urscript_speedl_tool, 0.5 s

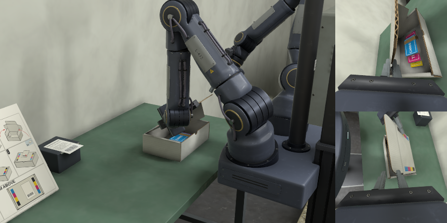R 194 494 1573, -50 81 -30, -80 -29 53, 30. L 4 570 1445, -14 44 89, 48 82 -32, 6. Base. Camera 1483, 0 34 94, 100 -1 0

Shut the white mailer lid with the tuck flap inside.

speedl(in_tool([0.220, -0.001, 0.124, -0.07, -0.03, -0.03]), a=5) # right
rq_move(186) # right
speedl(in_tool([-0.001, 0.000, 0.001, 0.00, 0.00, 0.00]), a=5) # left
rq_move(255) # left
set_base([0.000, 0.000, 0.000])
